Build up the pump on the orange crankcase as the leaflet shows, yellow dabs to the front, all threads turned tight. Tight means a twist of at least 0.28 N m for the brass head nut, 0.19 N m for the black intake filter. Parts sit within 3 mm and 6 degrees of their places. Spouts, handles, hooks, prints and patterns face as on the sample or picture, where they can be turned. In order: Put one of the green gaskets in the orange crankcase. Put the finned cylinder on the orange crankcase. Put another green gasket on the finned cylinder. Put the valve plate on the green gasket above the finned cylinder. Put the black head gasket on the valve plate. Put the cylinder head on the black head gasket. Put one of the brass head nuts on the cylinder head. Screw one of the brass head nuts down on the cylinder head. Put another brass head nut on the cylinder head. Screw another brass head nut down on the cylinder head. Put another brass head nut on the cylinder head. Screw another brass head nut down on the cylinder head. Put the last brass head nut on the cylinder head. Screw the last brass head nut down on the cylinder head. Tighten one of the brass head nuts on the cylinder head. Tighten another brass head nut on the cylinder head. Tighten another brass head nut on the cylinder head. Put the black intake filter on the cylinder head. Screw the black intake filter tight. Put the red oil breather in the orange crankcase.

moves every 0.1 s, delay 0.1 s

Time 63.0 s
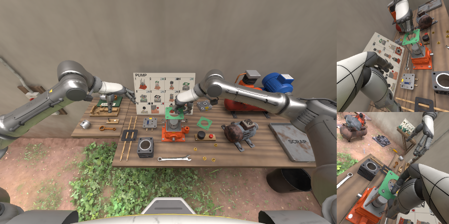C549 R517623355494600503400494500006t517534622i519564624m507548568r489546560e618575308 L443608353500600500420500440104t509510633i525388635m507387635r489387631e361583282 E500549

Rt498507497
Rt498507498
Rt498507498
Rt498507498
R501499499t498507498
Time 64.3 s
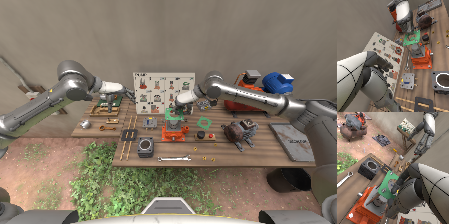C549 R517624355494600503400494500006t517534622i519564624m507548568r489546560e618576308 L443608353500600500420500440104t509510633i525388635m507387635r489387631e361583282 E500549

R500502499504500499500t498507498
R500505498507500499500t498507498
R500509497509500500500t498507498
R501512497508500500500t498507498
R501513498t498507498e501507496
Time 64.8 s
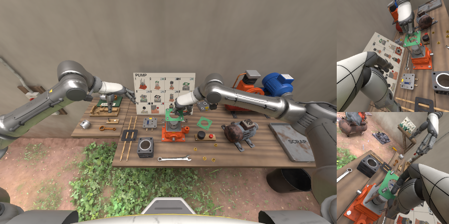C549 R517626355495599511400495500006t517534622i519564624m507548568r489546560e619578306 L443608353500600500420500440104t509510633i525388635m507387635r489387631e361583282 E500549

R500511499t498507498
R500509499t498507498
R500505499t498508497
Rt501506498i501495498
Rt500504499
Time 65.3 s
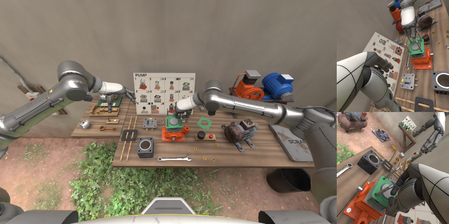C549 R517632355495599515400495500000t518540621i520558621m507548568r489546560e619581305 L443608353500600500420500440104t509510633i525388635m507387635r489387631e361583282 E500549

Rt499499502i499502503m500499512r500497511
Rt500500502i500500503
Rt500501502i500498502
Rt500503501
Rt500501500i500501500
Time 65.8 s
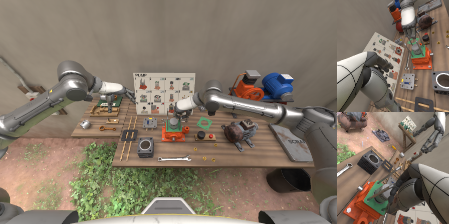C549 R517632355495599515400495500000t518542622i520557624m507547579r489543570e619581305 L443608353500600500420500440104t509510633i525388635m507387635r489387631e361583282 E500549

R500493499t499497500i499506500 Lt501497501i500504501m500504500r500504500
R501484499t499493499i499509499 Lt500492502m500503500
R502476499500501500500t498490500i498511500 Lt500472504i499515503m500508501
R505473498499503500500t498490500i498511500 Lt500499500i500500499m500501500
R516474498498507500500i499507500 L504505495500502500500t499488501i500507501m500505500
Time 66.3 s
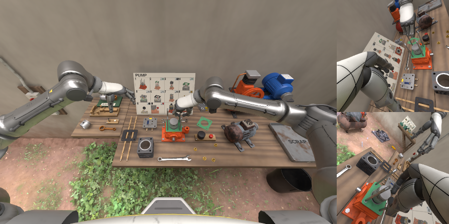C549 R517627355495599515400495500004t517536622i519565624m507547580r489543571e620578305 L443608353500600500420500440091t510500636i525394637m506392636r489390631e361583282 E500549

R532476499497511499500 L509513489500506500500t498514497i501493498m500498499
R545480498497515499500 L515524482500511500500m500498500
R551483498496517499500 L520532477499514500500i500494499
R553486498496518500500 L523539473499517499500
R554488499496517500500 L525542472499518499500
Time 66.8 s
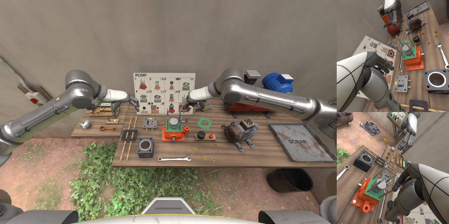C549 R533615354499599511402497521014t516530622i518572624m507547580r489543571e632569296 L448617348500600500413500452098t509506634i525392635m506392635r489391631e362588281 E500549

R554489498496517500500 L525544471499518499500
R554490498495517500500 L525543471498518500500
R552491498495517500500 L524541472498518500500
R548492499496516500500 L522538474499517500500
R539493499497513500500 L518532478499513500500
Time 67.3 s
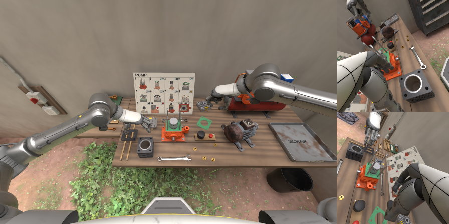C549 R561610353500600503413499550014t516530622i518572624m507547580r489543571e645557278 L461639333500600497402500482099t509507634i525391636m506391636r489391631e368599279 E500549

R528494499498509500500 L513523483499510500500
R516496499499505500500 L507513490500506499500
L502505496
hold
hold
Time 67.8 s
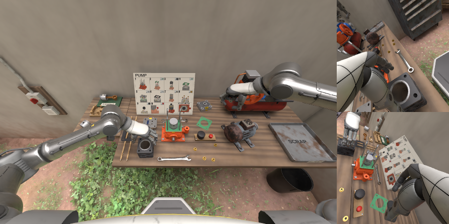C549 R574608353500600500421500562014t516529622i518572624m507547580r489543571e648551270 L467649326500600496400500497099t509507634i525391636m506391636r489391631e371604279 E500549

L500499499
hold
hold
R498499498
L499499499
hold
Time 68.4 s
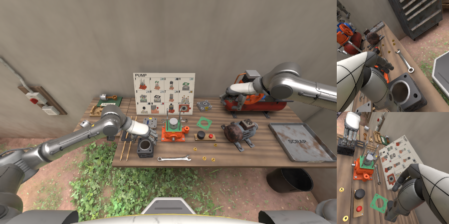C549 R573608353500600500421500562014t516529622i518572624m507547580r489543571e648551270 L467649326500600496400500497099t509507634i525391636m506391636r489391631e371605279 E500549

hold
L500501499
L499508499
L499515499
L499520499
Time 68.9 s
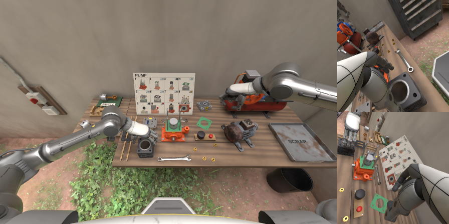C549 R573608353500600500421500562014t516529622i518572624m507547580r489543571e648551270 L467651326500600496400500497099t509507634i525391636m506391636r489391631e371605278 E500549

L499520499
L499516499500500500500
L499511499
hold
L500502499
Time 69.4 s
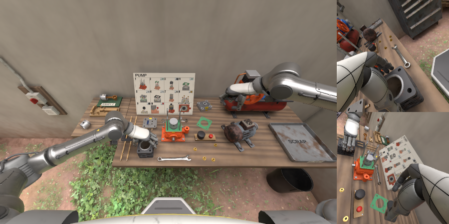C549 R573608353500600500421500562014t516529622i518572624m507547580r489543571e648551270 L467660326500600496400500497099t509507634i525391636m506391636r489391631e373608276 E500549

Le503503500
hold
L499499499
Lt500499500i500501500m500501500r500502500
Lt501495500i500504500m500504500r500505500
Li500504500r500505500
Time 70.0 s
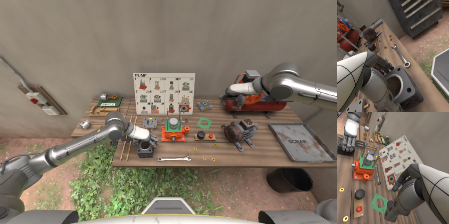C549 R573608353500600500421500562014t516529622i518572624m507547580r489543571e648551270 L467660326500600496400500497098t509506634i525392636m506392636r489392631e373609276 E500549

Lt501496500i500504500m500505500r500505500
Lt501496500i500504500m500505500r500505500
Lt501496500i500504500m500505500r500505500
Lt501496500i500503500m500505500r500505500
Lt500499500i500503500m500505500r500505500
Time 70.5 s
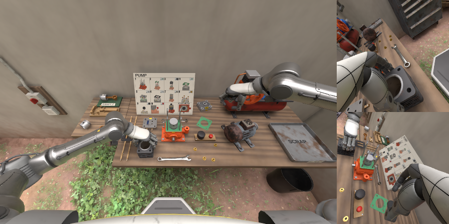C549 R573608353500600500421500562014t516529622i518572624m507547580r489543571e648551270 L467660326500600496400500497083t511499634i525399636m506400636r489400631e373609276 E500549

Lt500501500i500503500m500500499r500501500
Li500503500m500499500
Lt500489501i500503500m500503500r500502500
Lt502466498i499516500m500510500r500505500
Lt504446490i499529498m500517498r500508500
Lt505440485i498534496m500519497r500510500
Lt505441484i498535496m500520497
Lt505441484r500511500
L500498499500500500500t505441484
L500493499t505441484
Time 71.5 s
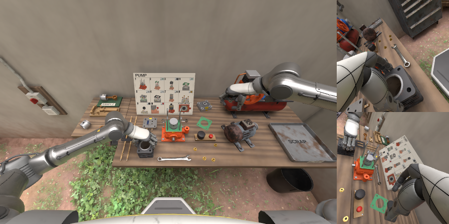C549 R573608353500600500421500562014t516529622i518572624m507547580r489543571e648551270 L466660326500600496400500497077t511495634i525402636m507402635r489401631e373609276 E500549

L500486499t505441484
L500474499t505441484
L500462500t505441484
L501451500t505441484
L501439501t505441484
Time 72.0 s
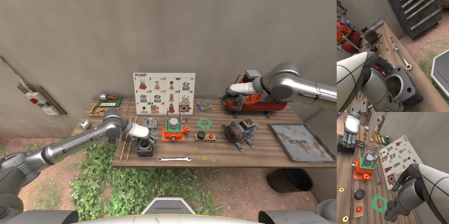C549 R573608353500600500421500562014t516529622i518572624m507547580r489543571e648551269 L466653326500600496400500497077t511495634i525402636m507402635r489402631e372606277 E500549

L501437503500495500500t505441484
L500443505500489500500t505441484
L500451506500484500500t505441484e498491508
L500455507501481500500t505441484e499495506
L500458509501480500500t505441484e500492509
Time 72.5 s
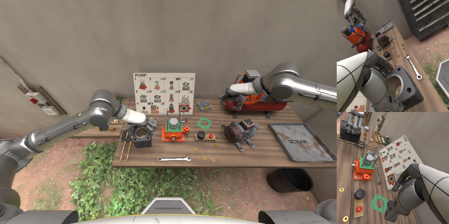C549 R573608353500600500421500562014t516529622i518572624m507547580r489543571e648551269 L467627328500600496401500484077t511495634i525403636m507402635r489402631e369596284 E500549

L500460513501480500500t505442484e501489513
L500463518500480500500t504441484e503490516
L500467522500480500500t504441484e507491519
L501473528501480500500t504441484e511495520
L503479531501480500500t504441484e514497521
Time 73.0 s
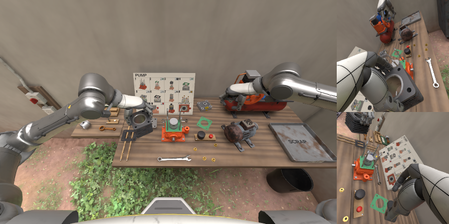C549 R573608353500600500421500562014t516529622i518572624m507547580r489543571e648551269 L467610336502600496413499450077t511495634i525403636m507402635r489402631e371592290 E500549

L508483532501480500500t504442484e520497525
L515484529501480501500t504442484e524499528
L523484524501480501500t504441484e532500532
L529484518501480500500t504441484e538502532
L534485511501480500500t504442484e542502532
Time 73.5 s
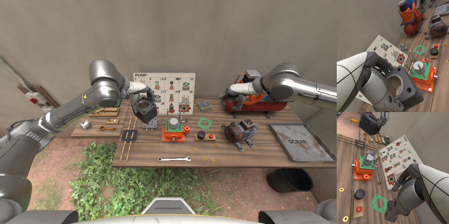C549 R573608353500600500421500562014t516529622i518572624m507547580r489543571e649551269 L472604352503600496436499423077t511495634i525403636m507402635r489402631e382592302 E500549

L536486505501480501500t504442484e544501531
L537487501501480501500t504442484e547498530
L538487499501480501500t504441484e544489530
L538488498501480500500t504442484e539477530
L537490498501480500500t504441484e536470529
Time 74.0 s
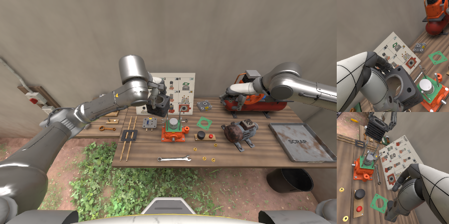C549 R573608353500600500421500562014t516529622i518572624m507547580r489543571e648550269 L490599356504600498468499405077t511495634i525403636m507402635r489402631e404592316 E500549

L534493498501481500500t504442484e534467526
L531496498501483501500t506441484i498534496r500509500e531468522
L522501498500489500500t506441484e521473515
L513505498500495500500t506441484e509480509
L504503498500498500500t506441484e501489504
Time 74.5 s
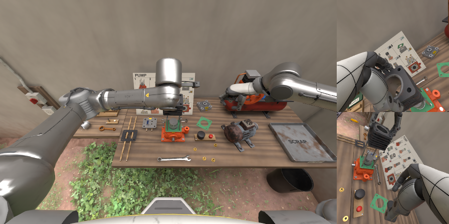C549 R573608353500600500421500562014t516529622i518572624m507547580r489543571e648551269 L507600355504600500498500400077t511495634i525402636m507402635r489402631e420578328 E500549

Lt506441484e500494502
L498494498t506441484
Lt506441484
Lt506441484
L499498498500500501500t506441484e499494502
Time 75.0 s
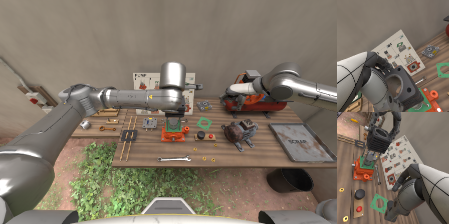C549 R573608352500600500421500562014t516529622i518572624m507547580r489543571e648551269 L509602355504600500500500400077t511495634i525402636m507402635r489402631e420576329 E500549

L498502498t506441484e497492502
L497502498500500501500t506441484e496490502
L498500498t506441484e497490502
L499499498t506441484e499493502
L499500498t506441484e500498501
